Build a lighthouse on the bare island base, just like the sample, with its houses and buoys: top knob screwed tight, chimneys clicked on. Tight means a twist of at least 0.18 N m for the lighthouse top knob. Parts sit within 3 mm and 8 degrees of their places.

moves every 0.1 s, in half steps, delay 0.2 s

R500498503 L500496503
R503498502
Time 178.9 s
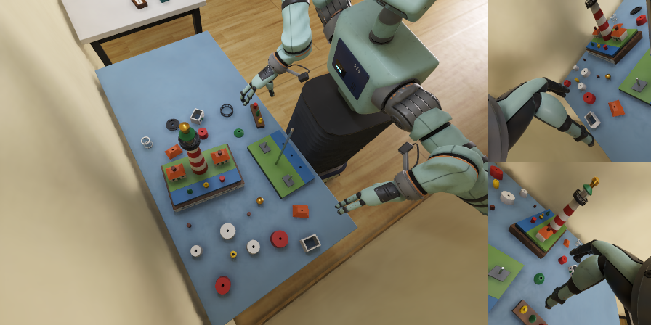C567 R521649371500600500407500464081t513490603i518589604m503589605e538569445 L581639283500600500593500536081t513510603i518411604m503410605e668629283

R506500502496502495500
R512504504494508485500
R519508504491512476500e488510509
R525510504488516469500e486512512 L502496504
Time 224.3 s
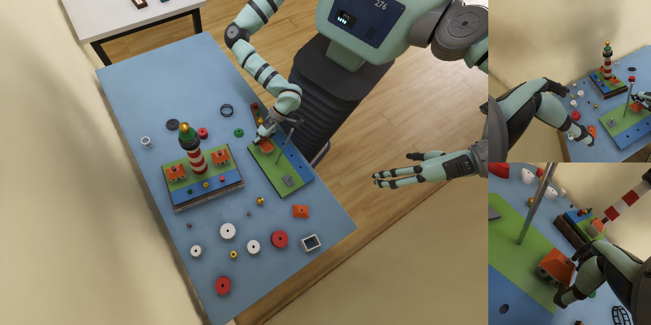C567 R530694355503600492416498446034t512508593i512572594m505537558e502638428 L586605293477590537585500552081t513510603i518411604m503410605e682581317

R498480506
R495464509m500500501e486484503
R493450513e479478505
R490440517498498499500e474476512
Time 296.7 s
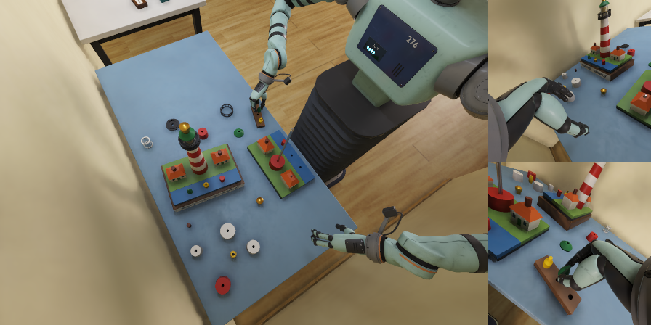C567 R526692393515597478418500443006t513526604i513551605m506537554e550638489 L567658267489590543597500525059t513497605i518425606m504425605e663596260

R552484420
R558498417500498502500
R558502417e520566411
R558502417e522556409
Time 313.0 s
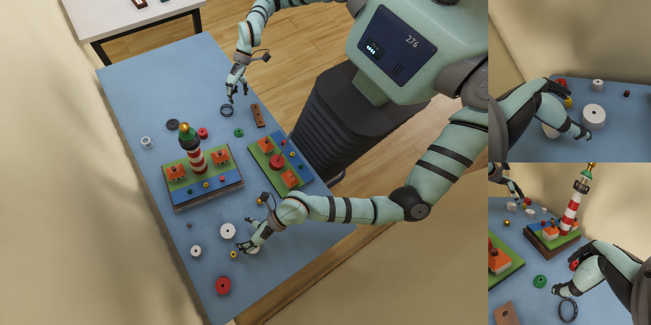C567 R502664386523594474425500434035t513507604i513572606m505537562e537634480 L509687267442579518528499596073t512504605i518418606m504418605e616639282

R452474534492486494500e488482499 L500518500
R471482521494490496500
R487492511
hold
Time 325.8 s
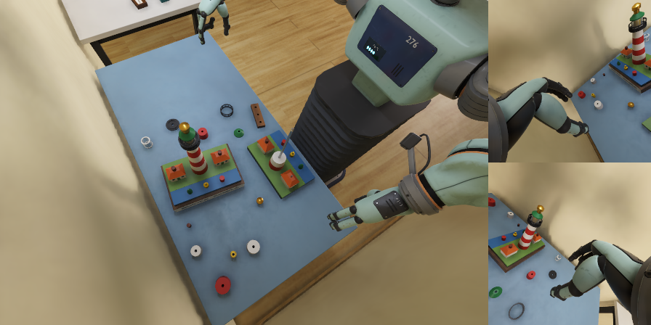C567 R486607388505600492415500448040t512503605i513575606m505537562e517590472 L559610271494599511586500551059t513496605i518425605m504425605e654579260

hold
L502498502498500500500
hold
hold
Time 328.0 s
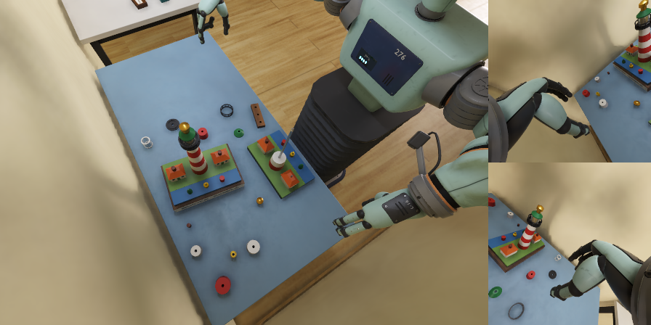C567 R486607388505600492415500448040t512503605i513575606m505537562e516593471 L560607269495600508585500553060t513497605i518425606m504425606e653582260

Re490518490 Le488528495
Re490518490 Le486526497
Re489524487 L504496502e484534495
R502494502e487526485 Le480536495
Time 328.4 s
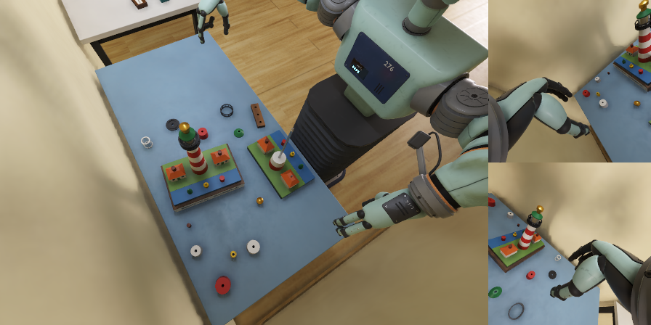C567 R486607388505600492415500448040t512503605i513575606m505537562e514597470 L560607269495600508585500553060t513497605i518425606m504425606e651588259

Re487526483 Le478536493
Re487524485 Le480532495
Re487524485 Le478532495
Re485526481 Le474536493
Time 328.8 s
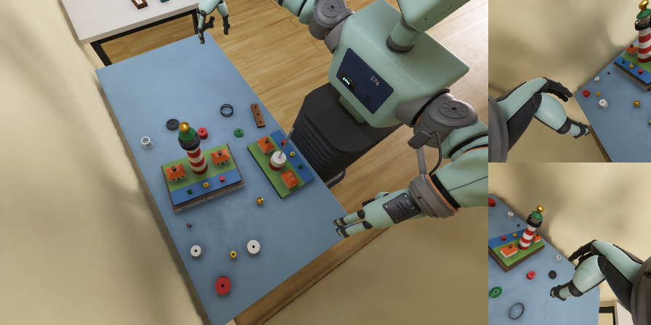C567 R486607388505600492415500448040t512503605i513575606m505537562e511603466 L560607269495600508585500553060t513497605i518425606m504425606e646597258

R502496502e487524481 Le474532495
Re485526481 Le472534495
Re483528477 Le468538493
Re485526477 Le468534495
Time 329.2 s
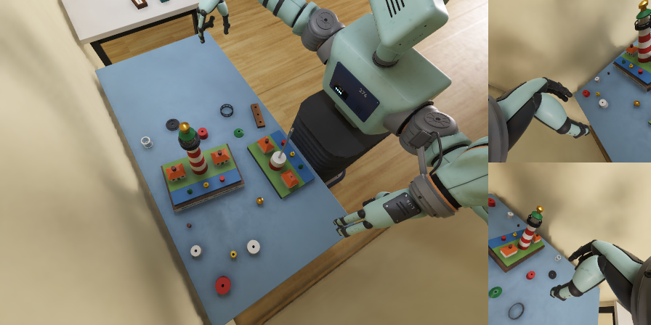C567 R486607388505600492415500448040t512503605i513575606m505537562e509607464 L560607269495600508585500553060t513497605i518425606m504425606e643602257

Re485526477 L502498502e468532495
R504498502e483526475 Le468532495
Re485522477 Le470528497
Re487522477 Le470526499
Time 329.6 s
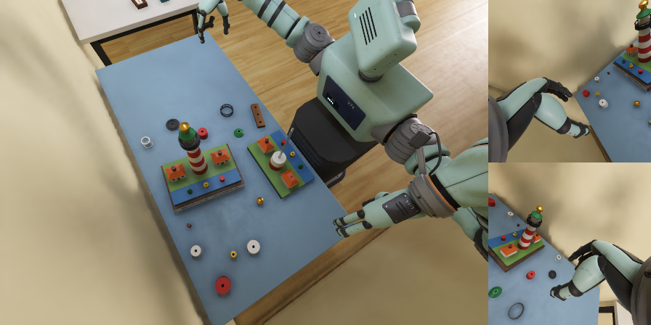C567 R486607388505600492415500448040t512503605i513575606m505537562e505614458 L560607269495600508585500553060t513497605i518425606m504425606e635611255

R502500500e487522477 Le468528499
Re489518479 Le472522499
Re491512484 L500498500e480516499
Re493510488 Le486512499
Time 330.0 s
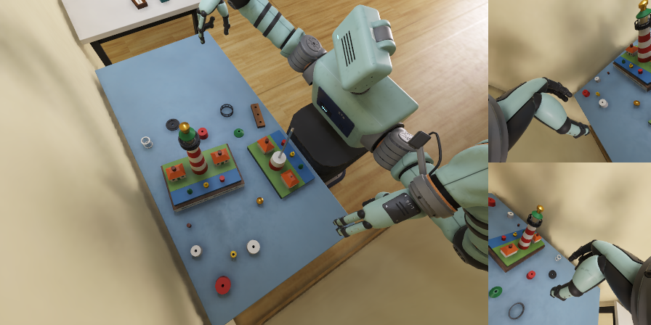C567 R486607388505600492415500448040t512503605i513575606m505537562e504617455 L560607269495600508585500553060t513497605i518425606m504425606e630615255

L504500502
R500500500e494508492 Le490510500
R500500500
hold
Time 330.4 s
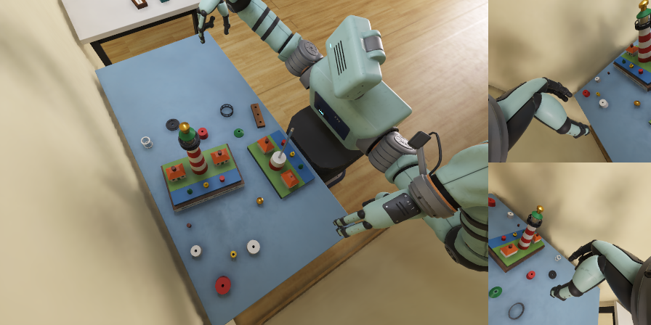C567 R486607388505600491415500448040t512503605i513575606m505537562e503619452 L560607269495600508585500553060t513497605i518425606m504425606e628618255

hold
hold
hold
hold
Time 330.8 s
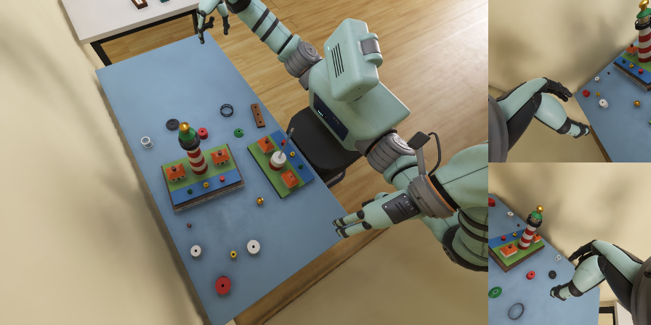C567 R486607388505600492415500448040t512503605i513575606m505537562e503619452 L560607269495600508585500553060t513497605i518425606m504425606e627618255

E509490
E531465
L502498502 E558435
E576414
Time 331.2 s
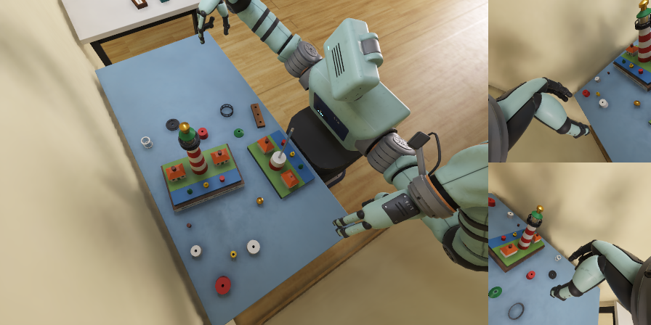C567 R486607388505600492415500448040t512503605i513575606m505537562e503619452 L560607269495600508585500553060t513497605i518425606m504425606e627618255

E577414
E557436
hold
hold
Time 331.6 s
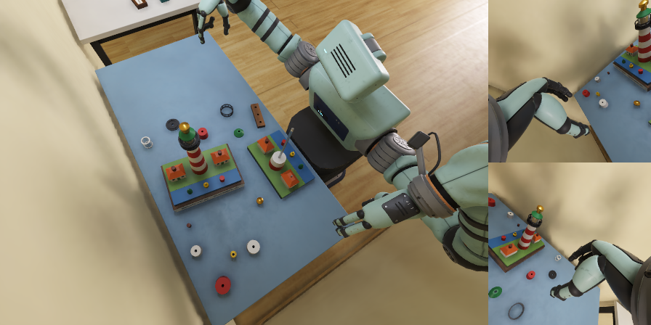C567 R486607388505600492415500448040t512503605i513575606m505537562e503619452 L560607269495600508585500553060t513497605i518425606m504425606e627618255

hold
hold
hold
hold
R502502501500498500500 L499500502
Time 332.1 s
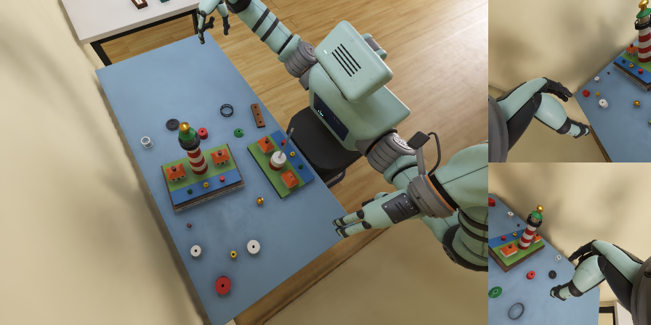C567 R486607388505600492415500448040t512503605i513575606m505537562e503619452 L560608269495600508585500553060t513497605i518425606m504425606e627618255

R502522505496496498500 L483514503t500499500
R502546510492492494500e503538539 L463532503502498501500t500498500i500502500m500502500
R502568514487488490500e518548564 L441548503504496502500t500495500
R501582516485484490500e533550575 L427560505503496504500t500498500i500501500
R501586516485484489500e556532582 L420568506503496504500t500496500i500502500m500502500
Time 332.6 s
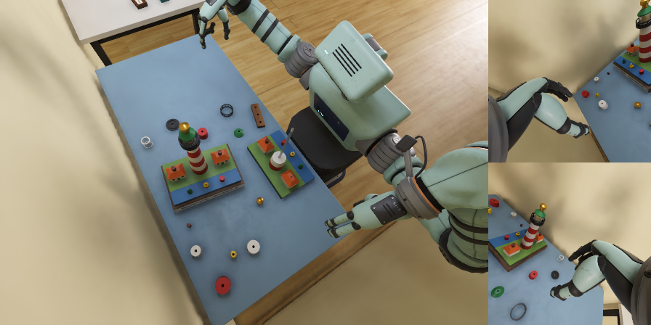C567 R486613388507599489417500445040t513503605i513575606m505537562e503624457 L556612269495599509585500553059t513497605i518425606m504425606e625620254

R504584515485484489500 L420570504503496504500t500490500i500507500m500504500
R507586514485484489500 L421570502503496504500t499500500i500499500m500501500
R504590515485484486500 L421568502505496504500t500494500i500504500m500503500
R501590516485484486500 L421570502505496504500t500503500i500501500m500501500
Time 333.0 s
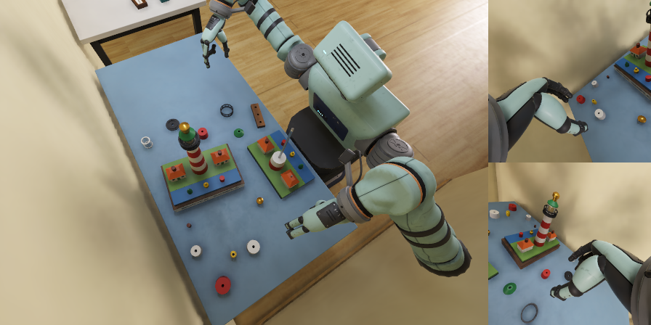C567 R487632391517597480424500435040t513503605i513575606m505537562e516629475 L538626269493599511583500556050t513491605i517428606m504428606e615627252

R499584515485486489500 L419572503503496504500t500501500i500502500m500502500
R499564511489490490500 L416570504503496504500t500502500i500501500
R500540509494494493500 L419570503503496504500t500499500i500502500m500503500
R504518506 L420570504502496505500t500495500m500502500e439558517
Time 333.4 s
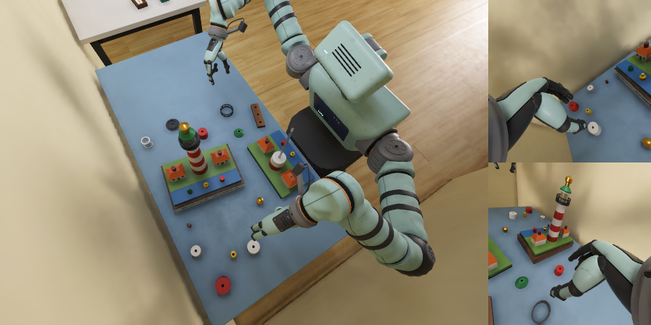C567 R487652394529592473432500427040t513503605i513575606m505537562e532624483 L520642270491599514581499558047t513490605i517431606m504430606e603636252

L421568502502496505500t500498500i500502500m500502500
L421570502502494505500t500496499i500503499m500502499
L420572504502494505500t500490499i500508499m500505499
L419570503503496504500t500498500i500502500m500501500
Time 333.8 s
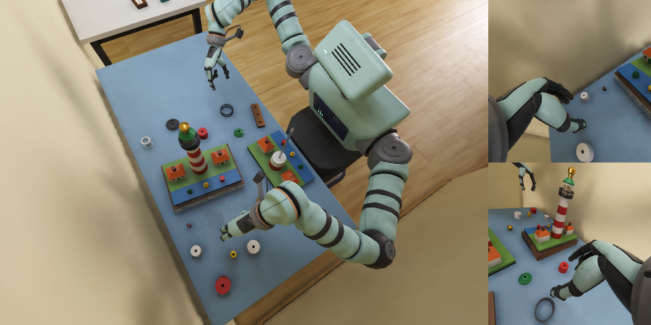C567 R487658395533590472434500425040t513503605i513575606m505537562e533624484 L501658270489598516580499560043t513487605i517433606m504432606e589647255

L419568503503496504500t500494499i500504500m500503500
L421568502502496505500t500503500i500499500m500501500
L423568503501496507500t500502500m500502500
L432568503502496505500i500499500
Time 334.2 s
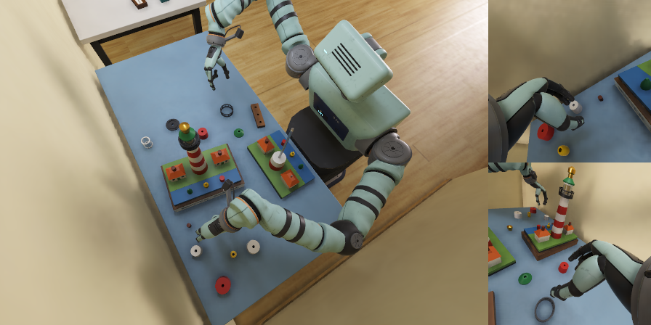C567 R487658395533590472434500425040t513503605i513575606m505537562e533624484 L482674271487597518578498563033t513482604i517437605m504435605e576656263

L448564502502496505500
L471552500
L489536499
L500518500
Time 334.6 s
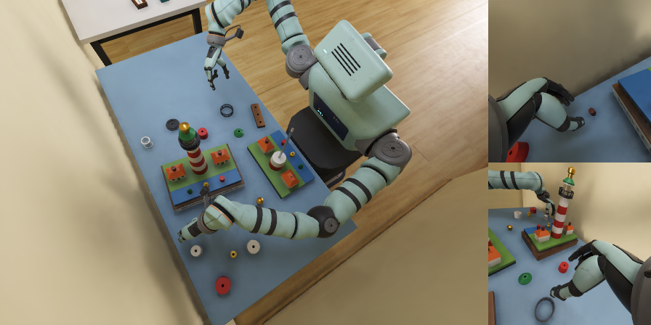C567 R487658395533590472434500425040t513503605i513575606m505537562e533624484 L467690271484597520576499565034t513484604i517437605m504437605e566662274

hold
hold
hold
L503496499
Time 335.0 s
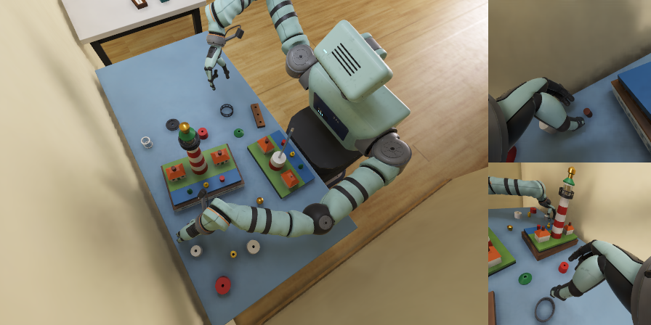C567 R487658395533590472434500425040t513503605i513575606m505537562e533624484 L465696271483597520576500565034t513484604i517437605m504437605e565664276

hold
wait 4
R504496497 L504496500
hold
L505496498
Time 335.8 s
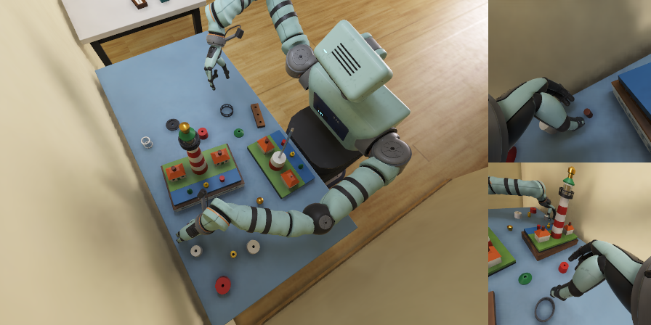C567 R487658395533590472434500425040t513503605i513575606m505537562e533624484 L465696271483597520576500565034t513484604i517437605m504437605e565664276

hold
hold
L504496502
hold
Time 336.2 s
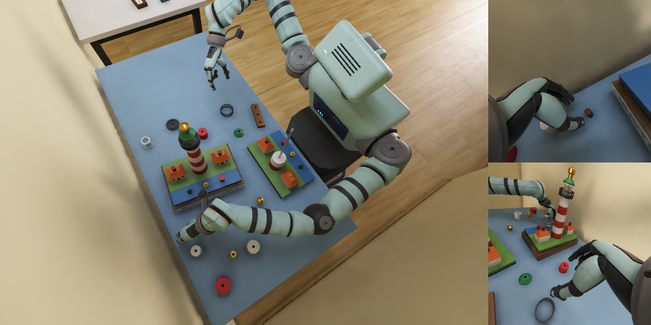C567 R487658395533590472434500425040t513503605i513575606m505537562e533624484 L465695271483597520576500565034t513484604i517437605m504437605e565664275

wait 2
Lt500501501i500499501
Lt500507502i499492502m500507497
Lt500516501i498485501m500519483
Lt500522499i496479498m501525467
Lt500520497i496483497m501517463
Li497489497m501506477
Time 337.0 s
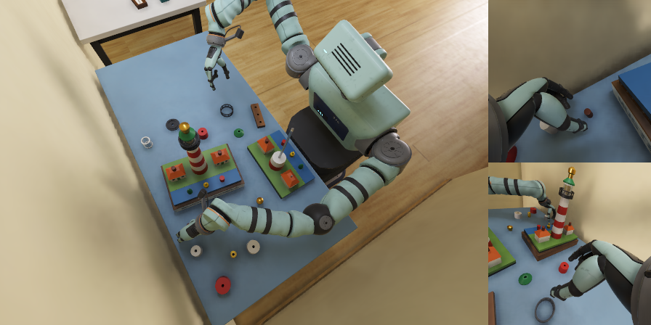C567 R487658395533590472434500425040t513503605i513575606m505537562e533624484 L465695271483597520576500565043t513494606i516426607m504452594e565664275

Li499495499
Lm500500497
hold
L504502502t500490502i500511502
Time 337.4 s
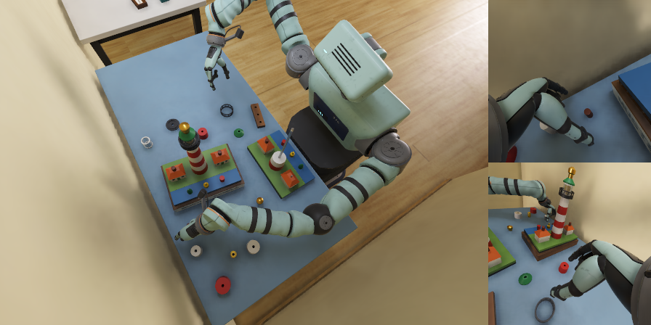C567 R487658395533590472434500425040t513503605i513575606m505537562e533624484 L465695271483597520576500565061t513510603i513411604m505463565e565664275

L501510507t500484502i500512502
L498518510t500484501i500512501
L497520512t500489500i500511500
L497520512t500490500i500511500
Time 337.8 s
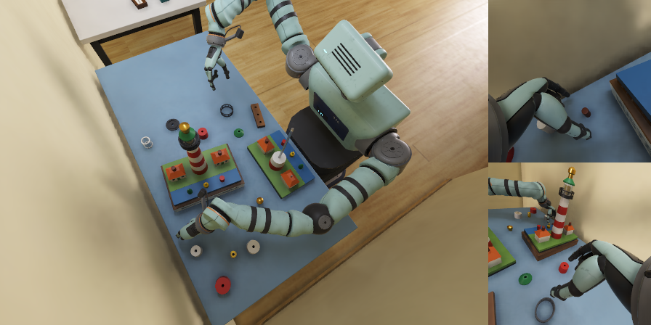C567 R488658395533590472434500425040t513503605i513575606m505537562e533624484 L465697272483597520576500565045t513500605i513421606m505463563e565665276

L498520510t500488500i500511500
L499516506t500488500i500511500
L503508504t500491500i500512500
Lt500491500i500513500
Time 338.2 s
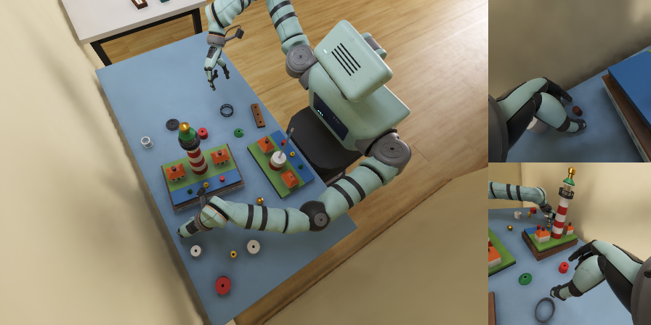C567 R487658395533590472434500425040t513503605i513575606m505537562e533624484 L463703274483597520576500565022t513484605i513436606m505463563e564668278

Lt500489500i500512500
Lt500495500i500507500
Lt500495500i501507500
Lt500498499i501504499
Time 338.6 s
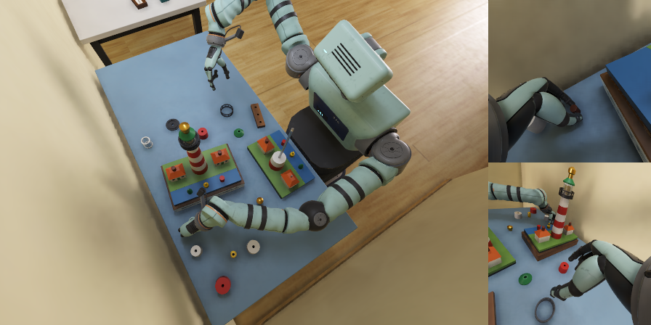C567 R488658395533590472434500425040t513503605i513575606m505537562e533624484 L463704274483597520576500565006t513474605i513449606m505463563e564668278

Lt500493498i501507498m500500498
Lt501489496i502510496m500500497
Lt502487496i502511496
Li502512495m500500497
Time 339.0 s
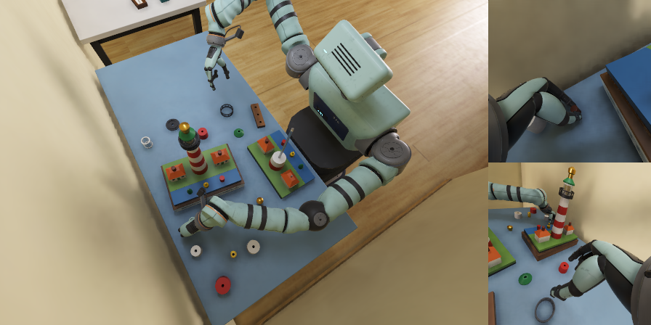C567 R487658395533590472434500425040t513503605i513575606m505537562e533624484 L463704274483597520576500565004t512473605i513451606m505463562e564668278

hold
Lt501488497i501512496m500500497
hold
hold
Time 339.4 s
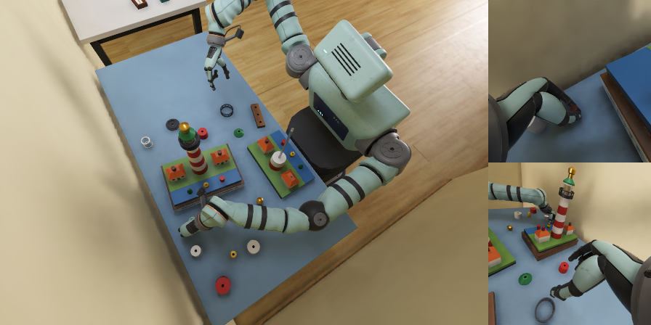C567 R487658395533590472434500425040t513503605i513575606m505537562e533624484 L463704274483597520576500565003t513473605i513452605m505463558e564668278

L504476502m500500498
L505452503
L519432507500506500500
L536422513500516500500m500500498
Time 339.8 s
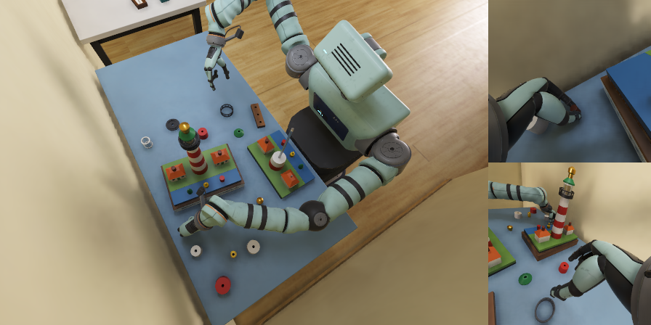C567 R487658395533590472434500425040t513503605i513575606m505537562e533624484 L463700275483597520576500565003t513472605i513452606m505463556e564667278

L557440520500526500500e536488453
L571466527501534498500
L579482529501538498500t502488496m500499498
L580486531501538498500
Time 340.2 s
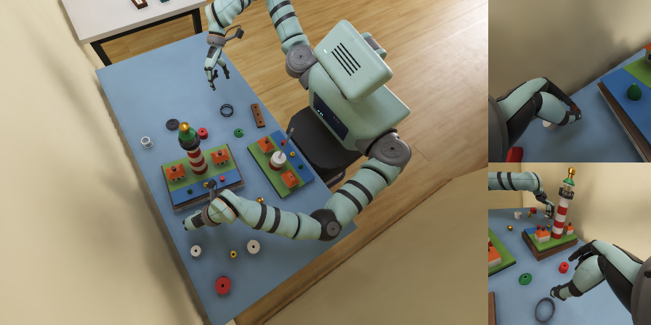C567 R488658395533590472434500425040t513503605i513575606m505537562e533624484 L474687279487597522586501551003t513472605i513452606m505463554e572664268

L578486531501538498500
L578486531501538498500
L578486531503538499500
L578486532504538497500
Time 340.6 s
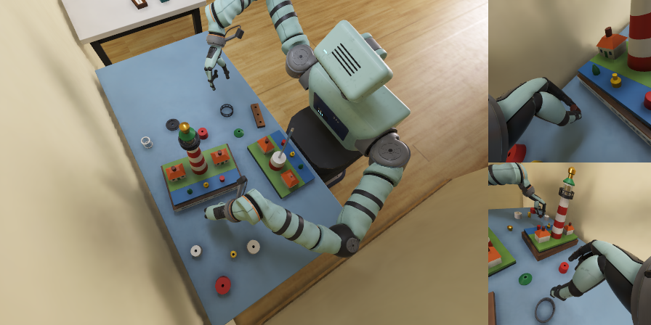C567 R487658395533590472434500425040t513503605i513575606m505537562e533624484 L489685286492597523596501528003t513472605i513452606m505462553e581666261

L578486532502538496500
L578486532501538498500
L578488532501540498500
L578486532501540498500
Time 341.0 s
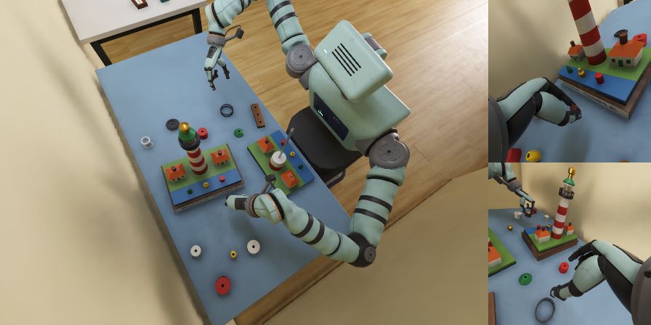C567 R488658395533590472434500425040t513503605i513575606m505537562e533624484 L506682293499597525600501500003t513472605i513452606m505462553e592666255

L578486532501538498500
L578488532502538496500
L576486532502538496500
L578486532501538498500
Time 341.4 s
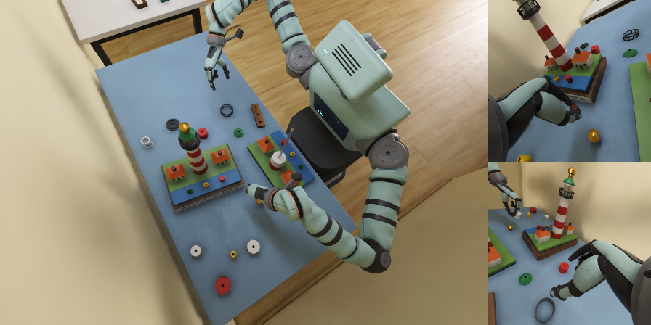C567 R488658395533590472434500425040t513503605i513575606m505537562e533624484 L523680301506597523596501472003t513472605i513452606m505462553e601666251

L578486532501538498500e523504493
L578488532501538498500
L571496532501534498500
L565506531501528498500
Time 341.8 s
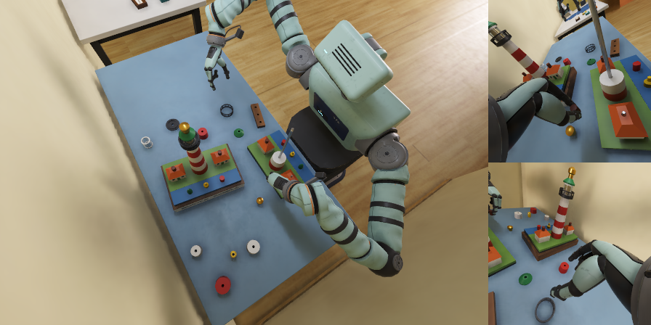C567 R488658395533590472434500425040t513503605i513575606m505537562e533624484 L539677308513597520584500446003t513472605i513452606m505462553e608665249

L546516524501518498500
L525522516501508498500
L514514509503504499500
hold
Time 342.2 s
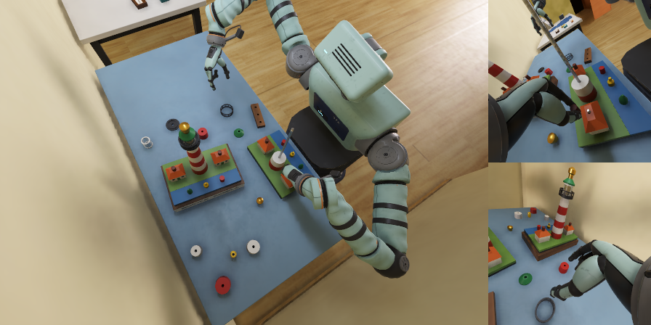C567 R488658395533590472434500425040t513503605i513575606m505537562e533625484 L551680314516597518574500432003t513472605i513452606m505462553e612666248

L502498501501500498500
hold
hold
hold
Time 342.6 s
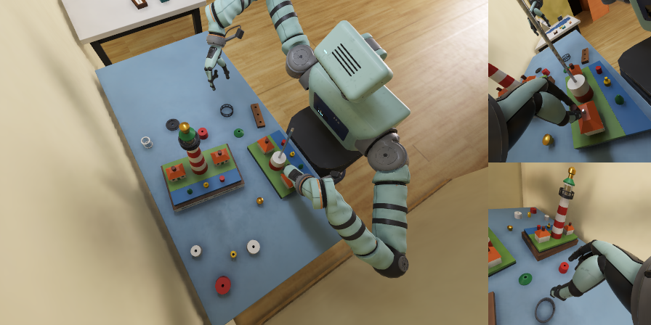C567 R488658395533590472434500425040t513503605i513575606m505537562e533625484 L552681314517597519573500432003t513472605i513452606m505462553e613668248

hold
hold
hold
L500498500
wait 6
L510502507502500501500
L515504514503500499500
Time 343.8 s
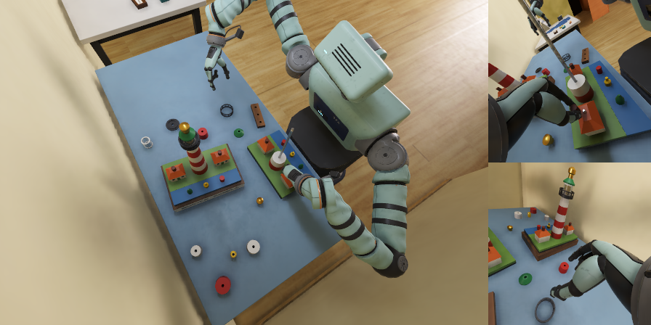C567 R488658395533590472434500425040t513503605i513575606m505537562e533625484 L551681314517597518573500432003t513472605i513452606m505462553e613668248

L511504510503500499500
L505506503
L504508502
L502510501
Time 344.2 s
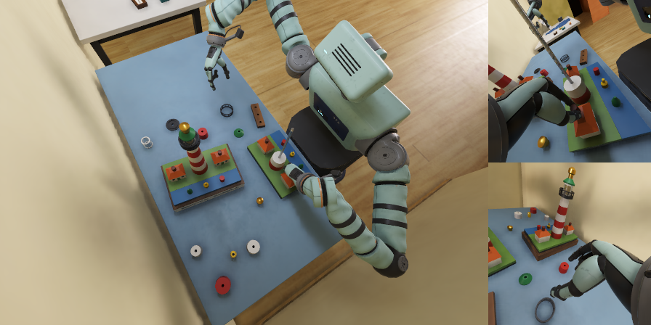C567 R488658395533590472434500425040t513503605i513575606m505537562e533625484 L553683316518596520573501432003t513472605i513452606m505462553e614669248

hold
hold
hold
L503502499t500489496i502512495
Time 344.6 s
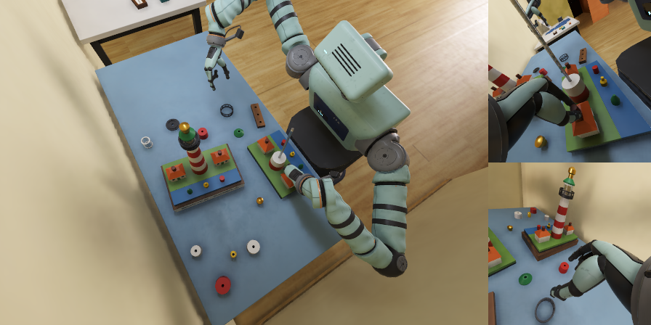C567 R488658395533590472434500425040t513503605i513575606m505537562e533625483 L553685316518596520573501432003t513472605i513452606m505462553e614670248

L503506499
L502508501
L502508501
hold
hold
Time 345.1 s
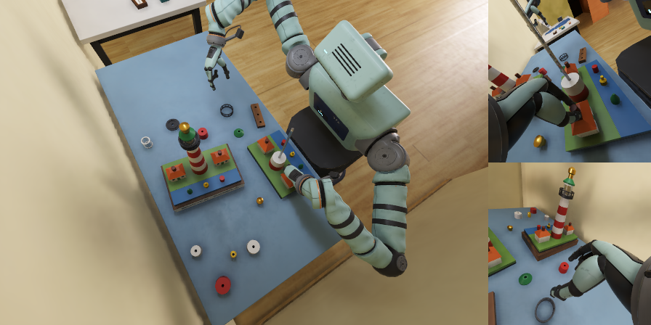C567 R488658395533590472434500425040t513503605i513575606m505537562e533625484 L553686316517596520573501432003t513473604i513453605m505462553e615671248

L503498499
L503492499
L503492499
hold
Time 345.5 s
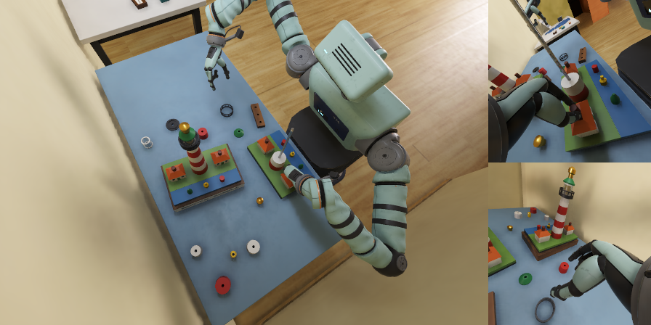C567 R488658395533590472434500425040t513503605i513575606m505537562e533625483 L553686316518596520573501432003t513473604i513453605m505462553e615671248

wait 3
Lt501494499i501506499
L502498501t501500500i500501500
Lt500501500i500499500
Lt500501499i500499499
L501496498t500502499i500498499
Lt500503500i500497500
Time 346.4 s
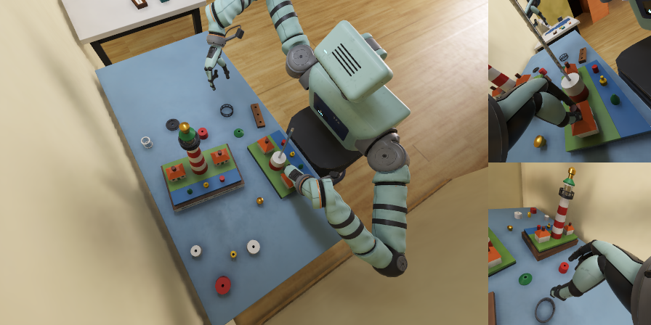C567 R488658395533590472434500425040t513503605i513575606m505537562e533625484 L553686316517596520573501432006t512474605i513451606m505462553e615671248

Lt500508500i499489500m500502503
L502494501t500506500i499491500m500501503
L497480496t500503500m500500505e490498502
L491466487500498500500i500498500m500500503
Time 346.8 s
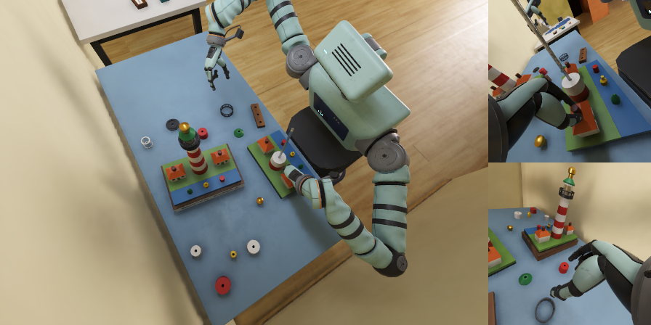C567 R488658395533590472434500425040t513503605i513575606m505537562e533625483 L553685316518596520573501432011t512478604i513447605m505462553e615671248

L478468463501490498500t500501500i500498500m500502504
L465478439504480497500t500503500i500497500m500501504
L456492424505472498500i500497500m500501503
L453502413504468497500t500503500i500497500m500500502
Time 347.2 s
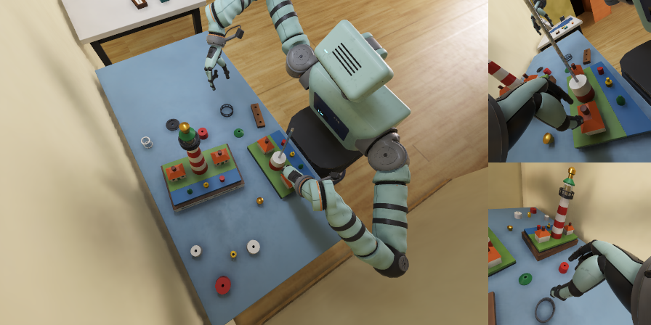C567 R488658395533590472434500425040t513503605i513575606m505537562e533624484 L550680312518596521575501434017t512481604i513440605m505464558e614668248

L452506411504466495500t500504500i500497500m500499502
L453508413506464496500
L453508413505464498500t500504500i500496500e495512502
L452506411504464500500i500498500
